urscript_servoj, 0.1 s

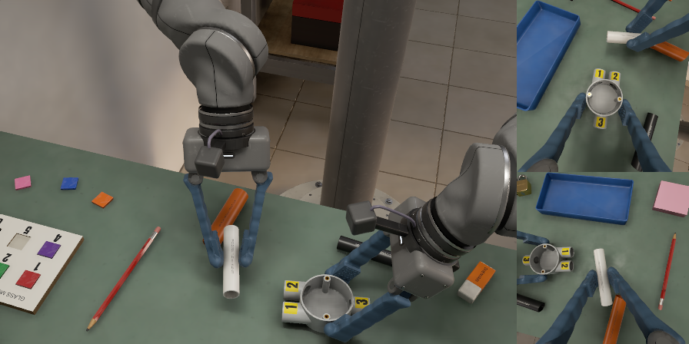R joints 83 19 -92 71 90 -73 55, 720 -45 52, 40 16 -90, 37 -93 0, 18. L joints 65 16 -50 48 -132 93 -84, 726 103 31, 13 -48 -87, -97 -25 0, 62. Camera 1096 133 634, -65 -24 -72, -35 94 0
servoj([1.4411, 0.3231, -1.6114, 1.2315, 1.5790, -1.2664, 0.9636]) # right
rq_move(217) # right
servoj([1.1394, 0.2831, -0.8749, 0.8352, -2.3123, 1.6225, -1.4574]) # left
rq_move(127) # left

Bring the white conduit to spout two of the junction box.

servoj([1.4114, 0.3487, -1.5633, 1.2306, 1.6429, -1.2349, 0.6720]) # right
rq_move(255) # right
servoj([1.1505, 0.2867, -0.8894, 0.8096, -2.2865, 1.6481, -1.5455]) # left
rq_move(148) # left
